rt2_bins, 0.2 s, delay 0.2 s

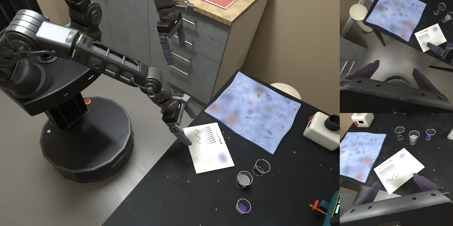R 699 95 86, 50 24 -83, 42 -91 -1, 110. L 490 278 216, 27 5 -96, 21 -98 1, 110. Camera 895 -325 807, -34 48 -81, 79 61 3

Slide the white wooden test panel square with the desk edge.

0 135 142 120 130 119 135 0 128 128 128 128 128 128 0
